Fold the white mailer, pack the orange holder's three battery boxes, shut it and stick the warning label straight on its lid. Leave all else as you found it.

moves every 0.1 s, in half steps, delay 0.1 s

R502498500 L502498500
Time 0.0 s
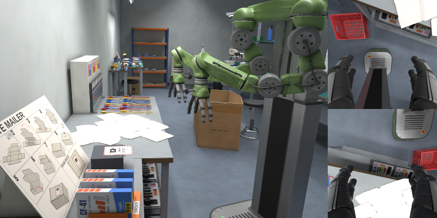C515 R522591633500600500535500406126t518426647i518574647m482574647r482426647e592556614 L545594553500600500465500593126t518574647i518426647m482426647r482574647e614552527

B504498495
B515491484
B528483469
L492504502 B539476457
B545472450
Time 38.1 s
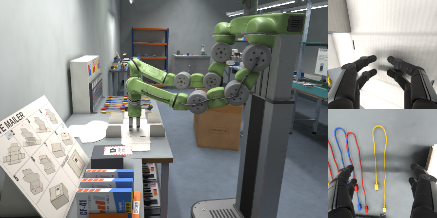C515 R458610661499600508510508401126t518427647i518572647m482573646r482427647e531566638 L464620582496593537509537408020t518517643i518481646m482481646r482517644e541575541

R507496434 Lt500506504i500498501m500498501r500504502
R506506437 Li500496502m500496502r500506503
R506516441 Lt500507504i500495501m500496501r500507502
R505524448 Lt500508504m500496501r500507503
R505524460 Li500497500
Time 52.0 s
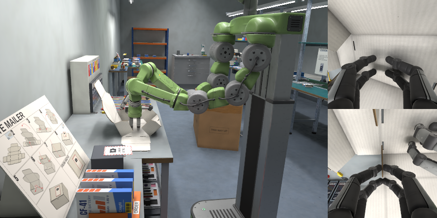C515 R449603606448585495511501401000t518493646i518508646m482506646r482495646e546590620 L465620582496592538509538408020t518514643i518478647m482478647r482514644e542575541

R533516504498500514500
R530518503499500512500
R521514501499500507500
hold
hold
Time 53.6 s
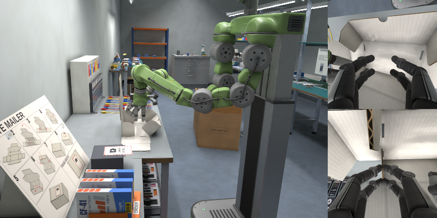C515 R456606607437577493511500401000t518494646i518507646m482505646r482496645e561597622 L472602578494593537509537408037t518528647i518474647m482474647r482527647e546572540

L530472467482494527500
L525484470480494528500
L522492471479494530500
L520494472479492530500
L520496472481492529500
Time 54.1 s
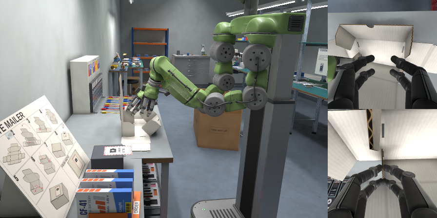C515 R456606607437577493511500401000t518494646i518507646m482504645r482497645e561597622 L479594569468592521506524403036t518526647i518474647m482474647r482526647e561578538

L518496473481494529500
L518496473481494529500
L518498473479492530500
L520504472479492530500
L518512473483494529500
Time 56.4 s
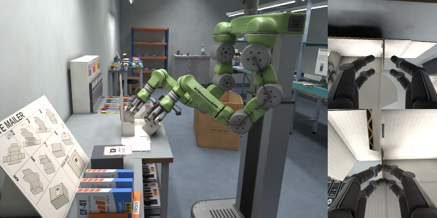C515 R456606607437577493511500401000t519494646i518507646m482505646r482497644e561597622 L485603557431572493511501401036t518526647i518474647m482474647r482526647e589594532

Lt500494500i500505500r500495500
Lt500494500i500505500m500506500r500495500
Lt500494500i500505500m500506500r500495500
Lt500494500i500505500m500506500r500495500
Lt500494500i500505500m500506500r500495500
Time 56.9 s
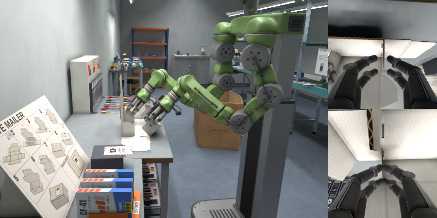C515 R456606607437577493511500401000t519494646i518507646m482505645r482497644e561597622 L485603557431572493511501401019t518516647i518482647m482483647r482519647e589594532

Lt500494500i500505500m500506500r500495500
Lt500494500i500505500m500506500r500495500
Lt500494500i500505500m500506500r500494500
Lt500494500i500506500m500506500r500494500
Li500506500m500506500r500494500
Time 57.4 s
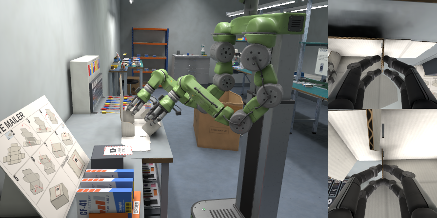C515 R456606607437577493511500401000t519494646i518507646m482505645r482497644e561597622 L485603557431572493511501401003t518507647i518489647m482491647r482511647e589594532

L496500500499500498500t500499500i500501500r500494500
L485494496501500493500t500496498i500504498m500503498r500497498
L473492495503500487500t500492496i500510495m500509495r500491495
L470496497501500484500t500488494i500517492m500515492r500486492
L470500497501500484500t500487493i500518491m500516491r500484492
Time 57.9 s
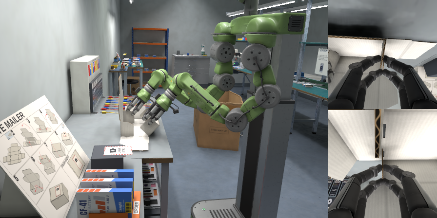C515 R456606607437577493511500401000t519494646i518507646m482505645r482496644e561597622 L482602556436576494511501401000t518505647i518491647m482495646r482507646e585593534

L471504496501500484500
L471504496502500486500i500517492r500485493
L474506497502500486500m500515492
L474510497503500483500t501488494
L474512497503500483500
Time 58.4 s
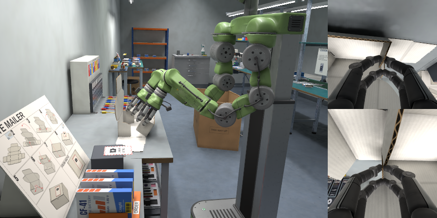C515 R456606607437577493511500401000t519494646i518507646m482505646r482496644e561597622 L475604555447585494511500401000t518505647i518491646m482496646r482507646e573588537

L474514497502500486500
L477518498502500486500
L479520497502500486500
L487524497
L497524499
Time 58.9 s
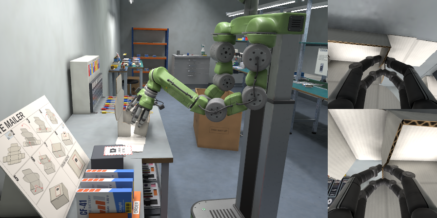C515 R456606607437577493511500401000t519494646i518507646m482505646r482496644e561597622 L469606555459591496511501401000t518505646i518491646m482496646r482507646e562583538

hold
L504518500
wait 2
R499518498t500513494i499482491m500481491r500517492 Lt501486493i500521490m500519490r500482490
R499514498t500503499i500495499m500495498r500505499 Lt501479488i500531482m500528482r500472483
R502502499t500499500i500501500m500501500r500499500 Lt501476486i500534479m500531479r500469480
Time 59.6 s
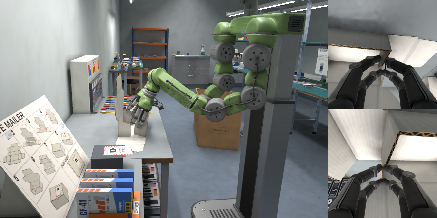C515 R456606607437577493511500401000t519494646i518507646m482505646r482497644e561597622 L469607555459591496511501401000t517505646i518491646m482496646r482507646e561583538

R504488500501498493500t500499500i500501500m500501500r500499500 Lr500469480
R506464508496498488500t500498499i500501499m500502500r500498500 Lm500531479
R506446517494498483500t500498499i500502499m500502500r500497500 Li499534479
R504448525491498478500t500493500i500507500m500507500r500492501
R497458530488496472500t500488500i500512500m500513500r500486501
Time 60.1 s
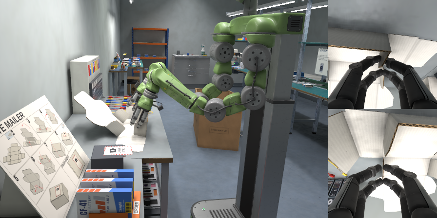C515 R458598609445583490512496401003t519491646i518510646m482508646r482494645e555593623 L468608555459591496511501401000t517504646i518491646m482497645r482506645e561583538

R492468533487496469500t500484501i500516501m500518501r500481502
R490476534487496469500t500482500i500518500m500520500r500479501
R490482534485496470500t500482500i500519500m500520500r500479501
R491484536484496468500t500482500i500519500m500519500r500480500
R492492538484496468500t500482500i500519500m500519500r500480500 Lt502477486i499534479
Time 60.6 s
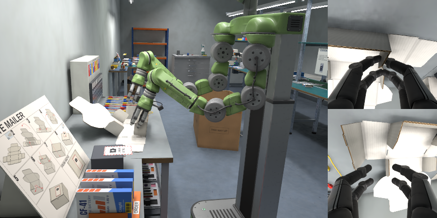C515 R456592618470592477512480403051t519466647i518533647m482533646r482467647e539580628 L468608555459591496511501401000t517504646i518491646m482497645r482506645e561583538

R492506538483494470500t500482500i500519500m500519500r500480500 Li499534479
R494528532481494476500t500482500i500519500m500519500r500481500e473458531 Li499534479e506508499
R495546522481496480500t500485500i500519500m500519500r500481500 Li498534479
R500564500486498489500t500481500i500519500m500518500r500482500 Li498534479
R504572476491498496500t500488500i500514499m500515499r500486499 Li498534479
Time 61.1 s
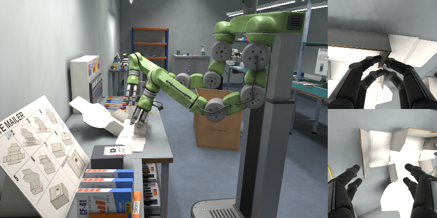C515 R454598626493592461510462408108t519439647i518563647m482562647r482437647e530567636 L468607555459591496511501401000t517504646i518491646m482497645r482506645e561583538

R507556465495500498500t500493500 Li498534479
R505536466t500495500 Li498534479
R505532473t500497499m500501500 Li498534479
R505536478i500501500r500499500 Li498534479
R505526479t500501500 Li498534479
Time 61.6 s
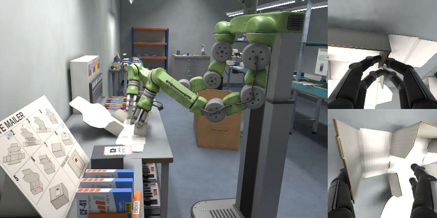C515 R455611618494590458510458410126t519425647i518573646m482575646r482427646e531576634 L468607555459591496511501401000t517504646i518491646m482497645r482506645e561583538

R504510480 Li498534479
R505504482 Li498534479
R505504482 Li498534479
R503502487 Li498534479
R503500492t500504501r500502501 Li498534479
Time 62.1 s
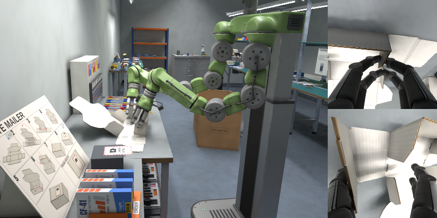C515 R456614614494591459510459409126t518423645i518574646m482574646r482424646e533579632 L468607555459591496511501401000t517504646i518491646m482497645r482506645e561583538

R502492495t500505502 Li498534479
R504484494r500504502 Li498534479
R503474492t500504502r500505502 Li497534479
R505468487r500505502 Li497534479
R505462479t500505501r500506502 Li497534479
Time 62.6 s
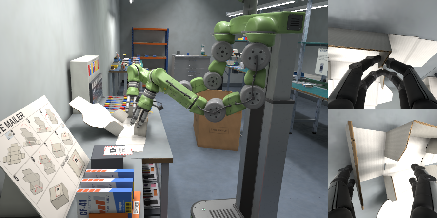C515 R456609613494591458510459409126t518424646i518574646m482574646r482424646e532577631 L468608555459591496511501401000t517504646i518491646m482497645r482506645e561583538

R506462472t500505501 Li497534479
R505464466t500506502r500506503 Li497534479
R507470461t500507503r500507503 Li497534479
R508476458 Li497534479
R509480455t500511504r500509503 Li497534479
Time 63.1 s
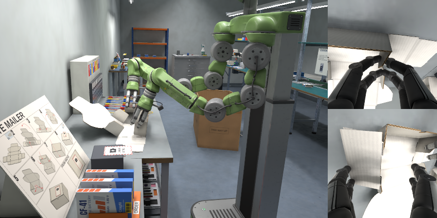C515 R456601607493591459510460409126t518421644i518574646m482574646r482423645e531574629 L468607555459591496511501401000t517504646i518491646m482497645r482506645e561583538

R509488451t501513505r500509503 Li497534479
R506490454t501509503r500505502 Li497534479
R506492463r500498499 Li497534478
R506496472t500502501r500495498 Li497534478
R505498482t500500501 Li497534478
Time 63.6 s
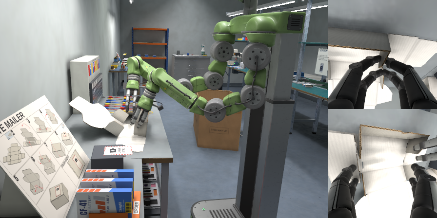C515 R458599596494591458510459409126t519432649i518574646m482574646r482430648e531574625 L468607555459591496511501401000t517504646i518491646m482497645r482506645e561583538

R501496497t500498500 Lt502477486i497534479
R498486528t500498499 Li497534479
R495476558t500497499 Li496534479
R492468582502500504500t500497498 Li496534479
R493468589506502508500 Li496534479
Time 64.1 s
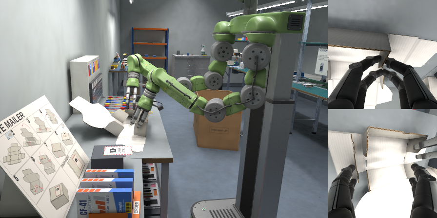C515 R457595603494590458510459410126t519429648i518574646m482574646r482427647e531572627 L468607555459591496511501401000t518504646i518491646m482497645r482506645e561583538

R497478557t500498499 Li496534479
R501490520 Li496534479
Li496534479
Li496534479
Li496534479
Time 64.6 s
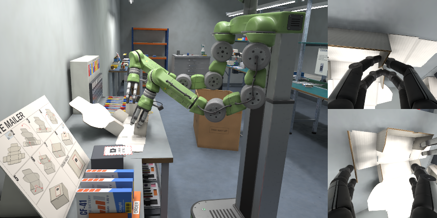C515 R456592613491591460510461408126t519426647i518574646m482574646r482426646e531568631 L468607555459591496511501401000t518504646i518491646m482497645r482506645e561583538

Li496534479
Li496534479
R503498496 Li496534479
Li496534479
Li496534479
Li496534479
Li496534479
R503494501t500506500i500494500m500493500r500506500 Li496534479
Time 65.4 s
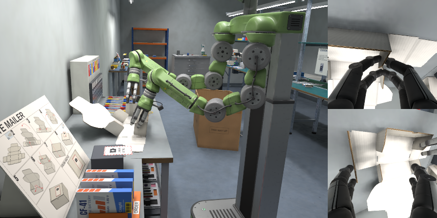C515 R456592613491591460510461408126t519426647i518574646m482574646r482426646e531568631 L468607555459591496511501401000t518504646i518492646m482497645r482506645e561583538

R503484501t500511500i500488500m500488500r500512500 Li496534479
R500478500501502502500t500512500i500488500m500488500r500512500 Li496534479
R497476499504502503500t500509500i500489500m500488500r500512500 Li496534479
R493478495507502505500t500506500i500489500m500488500r500512500 Li496534479
R486480489513504507500t500505500i500489500m500488500r500512500 Li495534479
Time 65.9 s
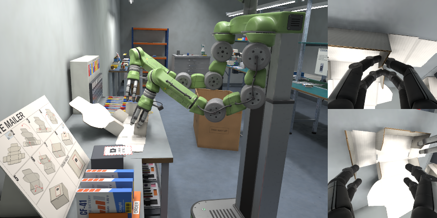C515 R455587613489592462510463408103t519440647i518559647m482559647r482441647e531566631 L468607555459591496511501401000t518504646i518492646m482497645r482506645e561583538

R481484485516506510500t500505500i500489500m500488500r500512500 Li495534479
R479488481516506510500t500507500i500489500m500488500r500512500 Li495534479
R479492479517506512500t500508500i500488500m500488500r500512500 Li495534479
R477496480519506511500t500509500i500488500m500488500r500512500 Li495534479
R477500480519506511500t500509500i500488500m500488500r500512500 Li495534479
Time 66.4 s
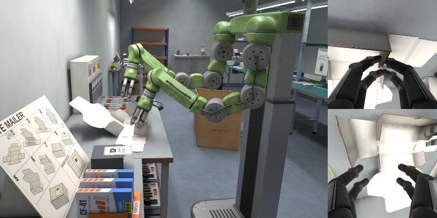C515 R450584609479595476508477403076t519450647i518542647m482541647r482460647e528565626 L468607555459591496511501401000t518504646i518492646m482497645r482506645e561583538

R476506483518506513500t500509500i500488500m500488500r500512500 Li495534479
R477514485517506512500t500509500i500489500m500495500r500505500 Li495534479
R477518485517506512500t500511500i500495500m500495500r500505500 Li495534479
R479524488516506510500t500512500i500496500m500496500r500503500 Li495534479
R483534493513504507500t500502500m500498500 Li495534479
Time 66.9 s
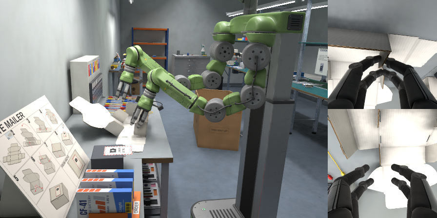C515 R442588606469595493504494400047t519465647i518528647m482529647r482471647e527568620 L468607555459591496511501401000t518504646i518492646m482497645r482506645e561583538

R487540497507504505500t500510497i500483495m500483495r500517495 Li495534479
R488540499504502504500t500504500i500499500m500499500r500501500 Li495534479
R491536500t500507499i500494499m500494499r500506499 Li495534479
R493532499502500504500t500500501i500507502m500507502r500493502 Li495534479
R495528498i500505501 Li495534479
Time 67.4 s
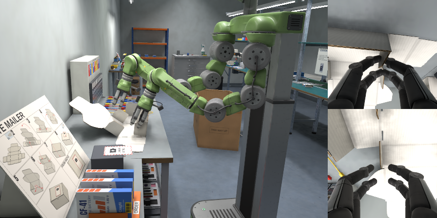C515 R439598606466594499502500400030t519475646i518521646m482521645r482479646e528574617 L468607555459591496511501401000t518504646i518492646m482497645r482506645e561583538

R497522499 Li495534479
R497514499 Li495534479
R500514500 Li495534479
R500508500 Li494534479
Lt503477486i494534479
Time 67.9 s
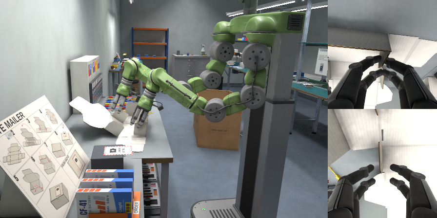C515 R437603606465594499502500400036t519474647i518526647m482525646r482475646e529576617 L468607555459591496511501401000t518504646i518491646m482497645r482506645e561583538

Li494534479
R502500499 Li494534479
Lt502477486i494534479
Rt500505500i500495500m500495500r500505500 Li494534479
Li494534479
Rt500505500i500495500 Li494534479
Rt500505500i500495500m500495500r500505500 Li494534479
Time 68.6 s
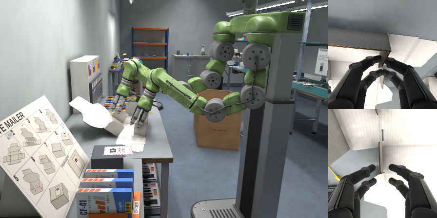C515 R437603606465594499502500400028t519478647i518522647m482522646r482478646e529577617 L468607555459591496511501401000t518504646i518491646m482497645r482506645e561583538

Rt500505500i500495500m500496500r500505500 Li494534479
Rt500505500i500495500m500496500r500505500 Li494534479
Rt500505500i500495500m500495500r500505500 Li494534479
Rt500505500i500495500r500505500 Li494534479
Rt500505500i500495500m500495500r500505500 Li494534479
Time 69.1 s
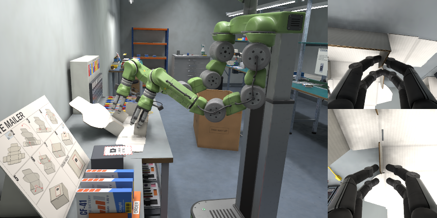C515 R437603606465594499502500400013t519486647i518515647m482516646r482485647e529577617 L468607555459591496511501401000t518504646i518491646m482497645r482506645e561583538

Rt500505500i500495500m500495500r500505500 Li494534479
Rt500505500i500495500m500495500r500505500 Li494534479
Rt500505500i500495500m500495500r500505500 Li494534479
Rt500505500i500494500m500495500r500505500 Li494534479
Rt499500500i500499500m500495500r500505500 Li494534479
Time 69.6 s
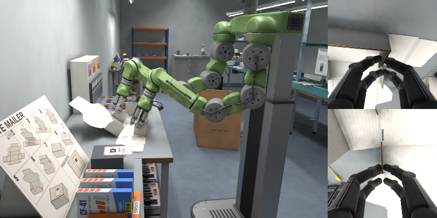C515 R437603606465594499502500400001t519492647i518509647m482509647r482492647e529577617 L468607555459591496511501401000t518504646i518491646m482497645r482506645e561583538

Rt500504498i500494497m500496498r500504498 Li494534479
Rt500512494i500483491m500486492r500515492 Li494534479
Rt500519490i500474485m500476486r500524485 Li494534479
Rt500521488i500471482m500474483r500527483 Li494534479
R506498499501500502500i500471483m500474485r500526484 Li494534479
R515498499501500506500 Li494534479
R524500499500500509500t500519489 Li494534479
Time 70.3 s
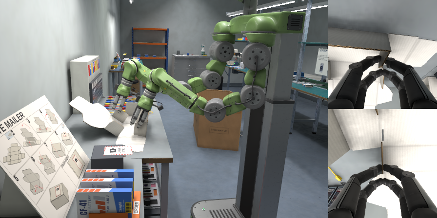C515 R438603606464593499502500400000t518494646i518507646m482505645r482495645e529577617 L468607555459591496511501401000t518504646i518491646m482497645r482506645e561583538

R529502499500500509500m500475485 Li494534479
R529504499500500509500 Li494534479
R527504500500500509500 Li494534479
R527506500500500509500 Li494534479
R526508498500500509500 Li494534479
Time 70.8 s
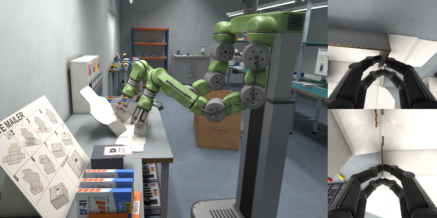C515 R444603606456590499502500400000t518495646i518507646m482505645r482495645e538583618 L468607555459591496511501401000t518504646i518491646m482497645r482506645e561583538

R526508498500500509500 Li494534479
R529510499500500509500 Li494534479
R527512500500500509500 Li494534479
R527512500500500509500 Li494534479
R526512498500500509500 Li494534479
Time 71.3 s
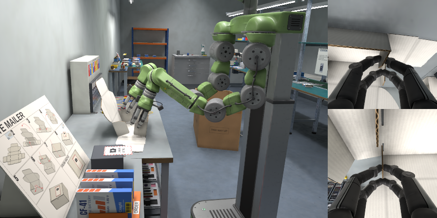C515 R450604606447585499502500400000t518495646i518507646m482505645r482495645e548589619 L468607555459591496511501401000t518504646i518491646m482497645r482506645e561583538

R526514498500500509500 Li494534479
R524516499500500509500 Li494534479
R524518499500500509500 Li494534479
R520518499498500505500 Li494534479
R513520500 Li494534479
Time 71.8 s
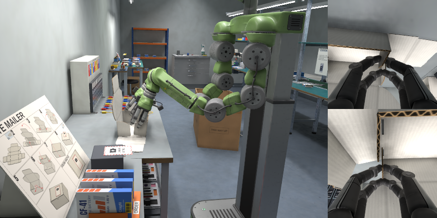C515 R455606606439579499502501400000t518494646i518507647m482505645r482496645e558595621 L468607555459591496511501401000t518504646i518491646m482497645r482506645e561583538

Li494534479
R506518499 Li494534479
Ri499471482r500524486 Li494534479
Li494534479
Li494534479
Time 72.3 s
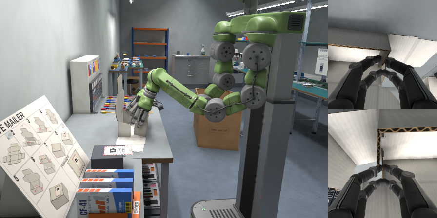C515 R456606606436577499502500400000t518494646i518507647m482505644r482496645e561596621 L468607555459591496511501401000t518504646i518491646m482497645r482506645e561583538

L506512499t501488494i497519491m500517491r500483491
L506504499t500501500i500501500m500501500r500499500
L511500499499500503500i500499500m500499500r500501500
L514496497499502507500t500501500i500499500m500499500r500501500
Ri499471482r500525485 L521488496499504516500t500501499i500498499m500499499r500501499
Ri499471482r500524486 L531480496500506527500t500502499i500498499m500498499r500502499
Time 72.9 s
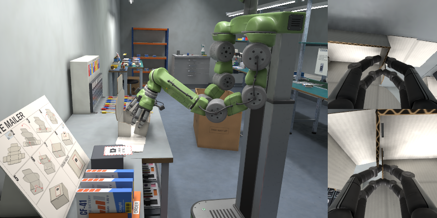C515 R456606606436577499502500400000t518494646i518507647m482505644r482496644e561596621 L470607555457590496510501401001t518507647i518490646m482494646r482508646e563584538

Ri499471482 L540480496498508532500t500510500i500491500m500491500r500508500
Ri499471482 L546486497497510535500t500515501i500486501m500485501r500514501
Ri499471482r500525485 L539490498497508530500t500516501i500485501m500483501r500516501
Ri498471482 L530496501497504521500i500491501r500511501
Ri498471482r500524486 L516498501499502512500i500497500m500493500
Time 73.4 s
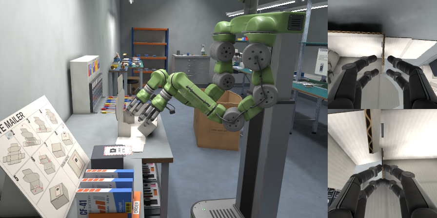C515 R456606606436577499502500400000t518494646i518507647m482505644r482496644e561596621 L479602554435576499503501400028t518521647i518477647m482481647r482520646e583593533

Ri498471482 L507500501500502504500
Rt501519490i498471482 Lm500498500
Ri498471482r500525485
R504516500i498471482r500524486
Rt500519489i498471482 L500500500
Ri498471482 Lt500496500i500503500m500503500r500497500
Ri498471482r500525485 Lt500494500i500505500m500505500r500495500
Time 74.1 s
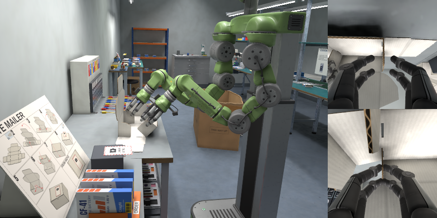C515 R456606606437577499502500400000t519494646i518507647m482505644r482496645e561596621 L481602554431572500501501400036t518526647i518474647m482474647r482526647e587594532

Ri498471482 Li500505500m500505500r500495500
Ri498471482r500524486 Lt500494500i500505500m500505500r500495500
Ri498471482m500476487r500525485 Lt500494500i500505500m500505500r500495500
Ri498471482 Lt500494500i500505500m500505500r500495500
Ri498471482 Lt500494500i500505500m500505500r500495500
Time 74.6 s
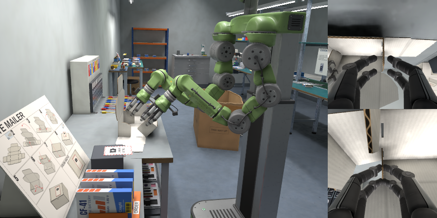C515 R456606606437577499502500400000t518494646i518507647m482505644r482495645e561596621 L481602554431572500501501400021t518517647i518481647m482480647r482519647e587594532

Ri498471482r500524486 Lt500494500i500505500m500505500r500495500
Ri498471482r500525485 Lt500494500i500505500m500505500r500495500
Ri498471482 Lt500494500i500505500m500505500r500495500
Ri498471482 Lt500494500i500505500m500505500r500495500
Ri498471482r500524486 Li500505500m500505500r500494500
